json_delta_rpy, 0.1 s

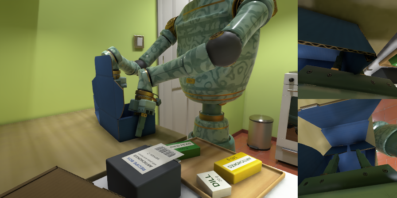R 489 -122 90, 1 -1 -100, -99 -10 -1, 54. L 482 92 23, 35 15 -92, -11 99 12, 25. Base. Camera 743 676 279, -47 -86 -20, -88 48 -3

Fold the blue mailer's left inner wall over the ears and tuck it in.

{"right": {"position": {"x": -2.0, "y": -1.0, "z": 1.0}, "rotation": {"roll": 0.0, "pitch": 0.0, "yaw": -0.5}}}
